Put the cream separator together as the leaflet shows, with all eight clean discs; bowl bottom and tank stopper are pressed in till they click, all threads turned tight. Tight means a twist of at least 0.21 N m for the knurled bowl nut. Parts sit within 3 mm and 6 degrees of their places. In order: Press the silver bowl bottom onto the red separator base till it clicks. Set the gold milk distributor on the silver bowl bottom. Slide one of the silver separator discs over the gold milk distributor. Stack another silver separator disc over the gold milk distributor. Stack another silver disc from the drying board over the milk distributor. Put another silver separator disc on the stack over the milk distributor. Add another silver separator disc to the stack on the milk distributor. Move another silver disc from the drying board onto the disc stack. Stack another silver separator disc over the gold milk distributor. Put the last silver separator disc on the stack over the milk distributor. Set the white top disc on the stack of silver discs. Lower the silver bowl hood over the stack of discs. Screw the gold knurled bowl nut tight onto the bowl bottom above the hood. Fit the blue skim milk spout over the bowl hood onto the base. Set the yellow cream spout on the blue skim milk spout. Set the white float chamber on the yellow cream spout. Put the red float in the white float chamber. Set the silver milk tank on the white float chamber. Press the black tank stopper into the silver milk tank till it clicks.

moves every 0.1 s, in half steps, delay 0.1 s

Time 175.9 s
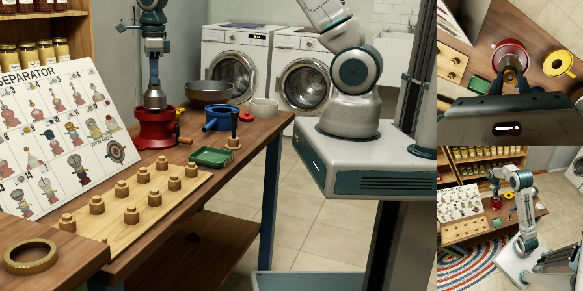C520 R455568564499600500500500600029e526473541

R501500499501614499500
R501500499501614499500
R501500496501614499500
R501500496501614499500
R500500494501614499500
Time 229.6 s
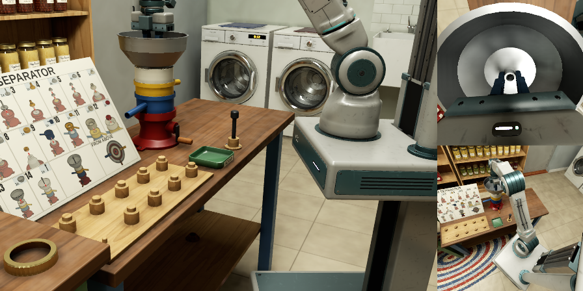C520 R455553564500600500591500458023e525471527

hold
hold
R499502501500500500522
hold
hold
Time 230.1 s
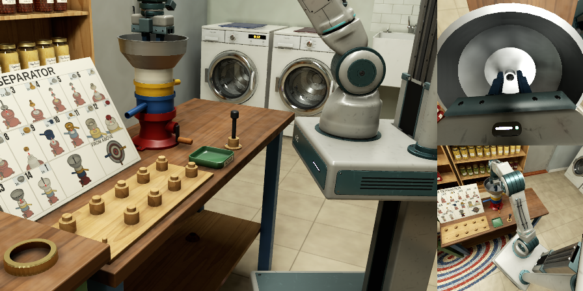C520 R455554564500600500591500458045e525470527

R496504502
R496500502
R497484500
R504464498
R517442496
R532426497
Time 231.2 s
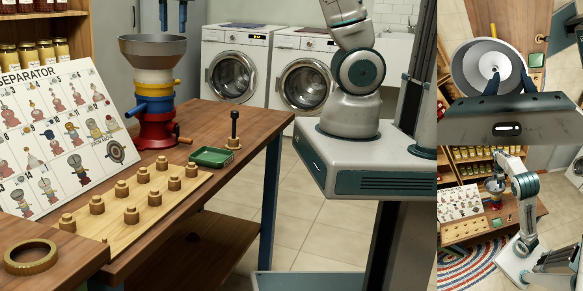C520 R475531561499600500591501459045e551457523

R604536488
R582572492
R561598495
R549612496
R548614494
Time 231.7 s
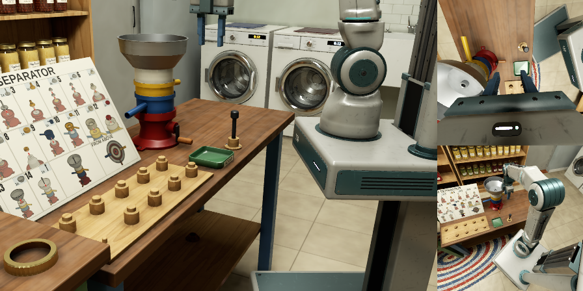C520 R498546559500600500591500459045e564453522

R548614494
R548612494
R541600496
R532582497
R521562497
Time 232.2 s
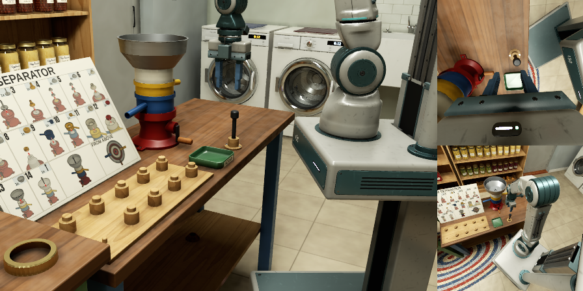C520 R511574557500600500591500459045e557455524

R513544498
R504524501
hold
hold
hold
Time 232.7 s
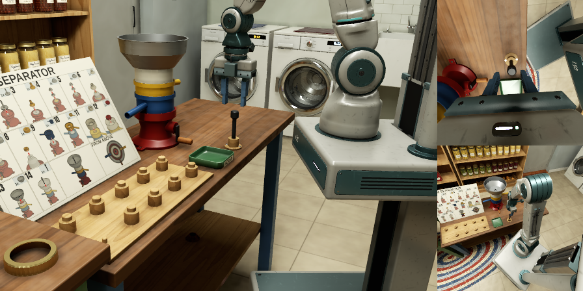C520 R514581557500600500591500459045e553456525

R500514497
R502528494
R501546496
R499556499
R497548500
R499530501
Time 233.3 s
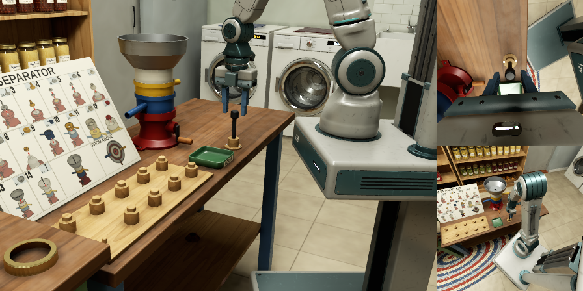C520 R514591556500600500591500458045e544460527

R499514501
hold
hold
hold
R499502499500500500460
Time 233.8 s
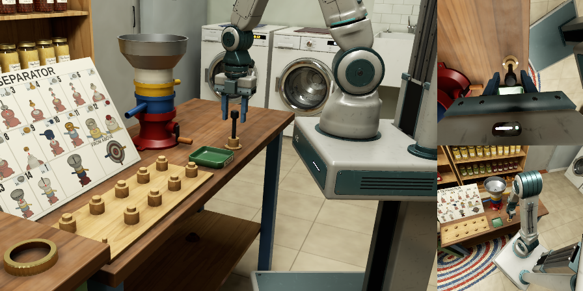C520 R514593556500600500591500458045e543460528

R497502500500500500460
R497502500500500500476
hold
R499500501
R499484501
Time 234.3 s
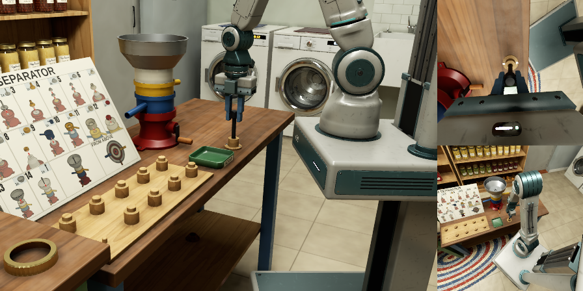C520 R514593556500600500591500459023e543460528

R497462500
R494438500
R487418502
R472402505
R461394505
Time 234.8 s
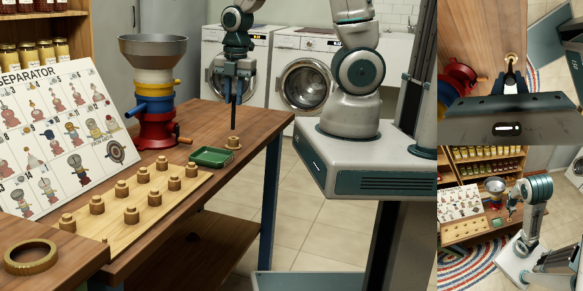C520 R512575556499600500591501459023e558455523

R451390507500502497500
R448390507
R447390506
R447390506
R445390508
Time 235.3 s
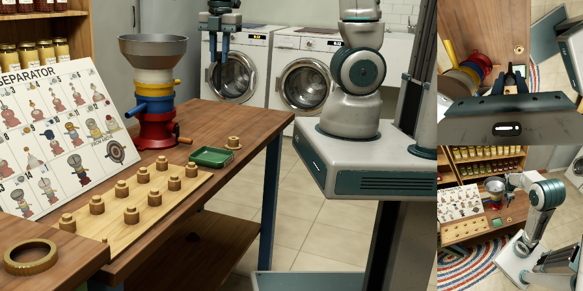C520 R499546558500600500591500458023e565453522

R445390508
R445392508
R444394506
R431406509
R416428511
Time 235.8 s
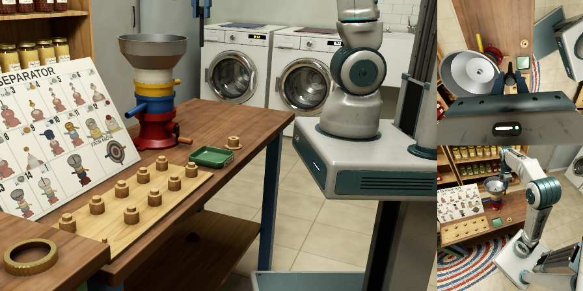C520 R486517560500600500591500458023e558454522

R397478513
R388524516
R396548515
R413546511
R437534508
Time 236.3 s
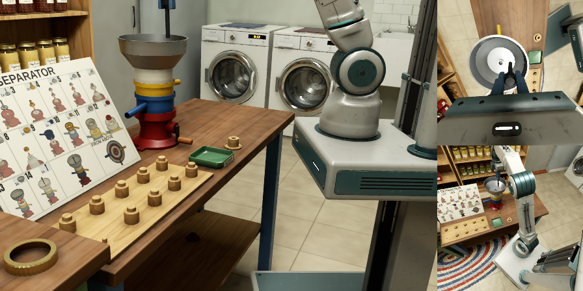C520 R461519563501600500591499458023e534464525

R455526506
R475516504
hold
hold
hold
R494504500
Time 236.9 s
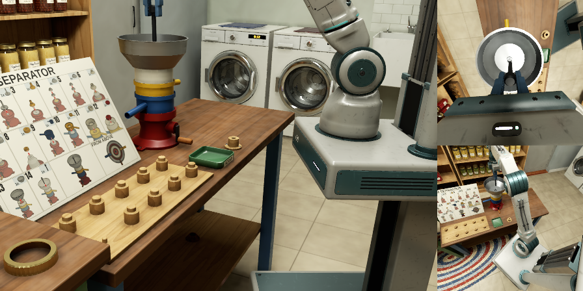C520 R456522564500600500591500458023e529467526

R493508499
R493522499
R494538500
R496554502
R496560502
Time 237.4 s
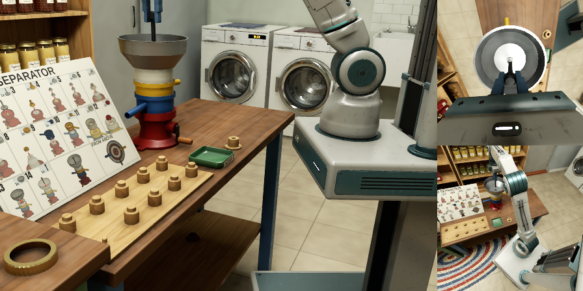C520 R455528564500600500591500458023e529468526

R497546500
R497528500
hold
R496506502
hold
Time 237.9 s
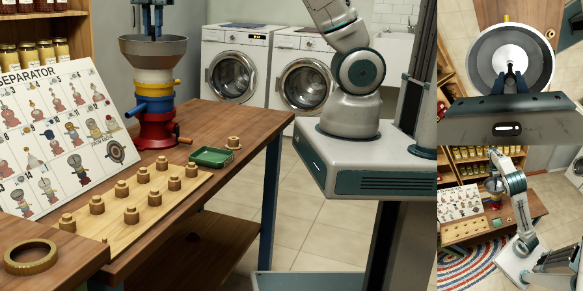C520 R455536564500600500591500458023e528468526

hold
R496512502
R496522502
R496530502
R496538502
hold
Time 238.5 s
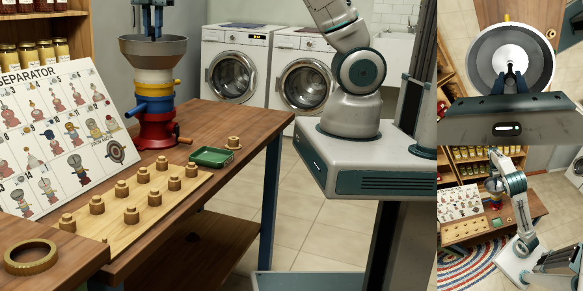C520 R455536564499600500591501458023e528468526

hold
R495524503
R495514503
R496508502
R496504502
hold
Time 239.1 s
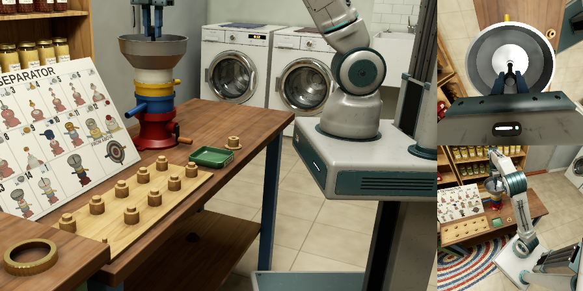C520 R455536564500600500591500458023e528468526

hold
hold
R497504503500500500523
hold
hold
hold
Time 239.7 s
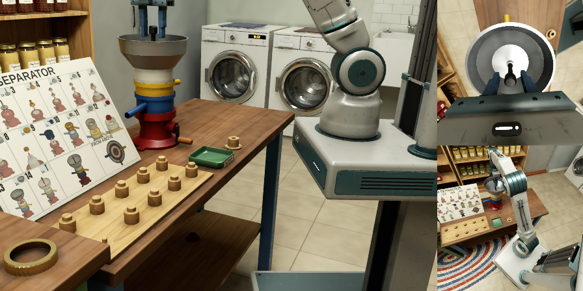C520 R455536564500600500591500458046e528468526

R496490499
R496470499
R501444499
R511424496
R519426493
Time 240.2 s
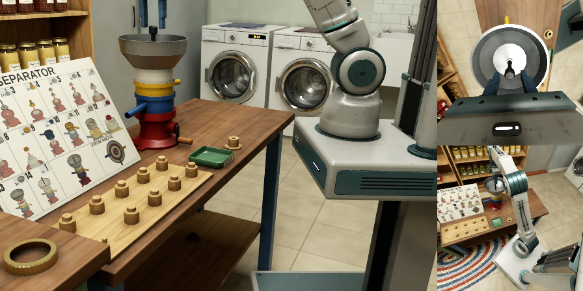C520 R457526564500600500591500458046e530467526

R525446490
R521470492
R510490495
hold
hold
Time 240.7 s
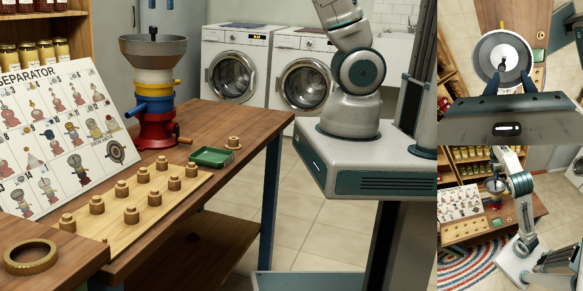C520 R461518562500600500591500458046e535464525

hold
hold
hold
hold
hold
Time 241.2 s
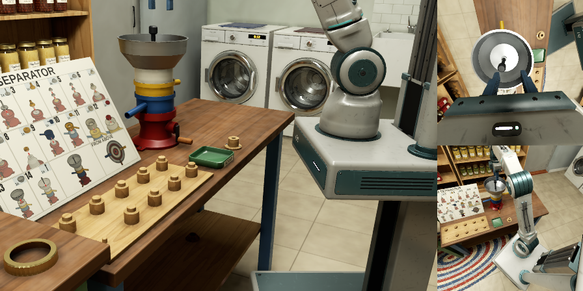C520 R461518562500600500591500458046e535464525

hold
hold
hold
hold
hold
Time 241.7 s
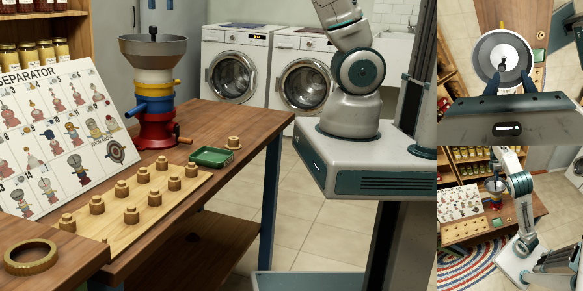C520 R461518562500600500591500458046e535464525

done
